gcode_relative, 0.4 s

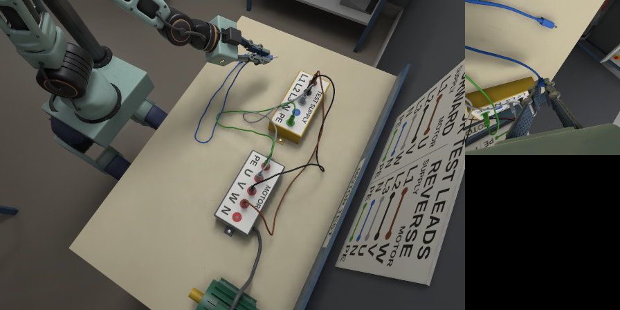R 419 340 106, 51 58 -63, -50 80 33, 11. Base. Camera 631 -142 700, -21 28 -94, 86 50 -5

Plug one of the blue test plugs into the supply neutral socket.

G91 G1 X21.4 Y-14.5 Z6.9 A10.8 B7.7 C-21.7 S0.0
